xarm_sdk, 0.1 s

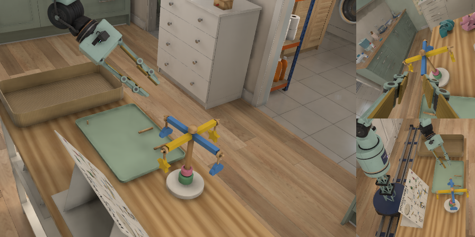R 744 -172 337, 52 -63 -58, -80 -13 -58, 40. Camera 195 -1041 946, 51 64 -58, 82 -57 9
arm.set_servo_cartesian([743.6, -171.6, 337.0, -134.9, -34.6, -110.7])
arm.set_gripper_position(193)

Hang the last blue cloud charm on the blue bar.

finish()
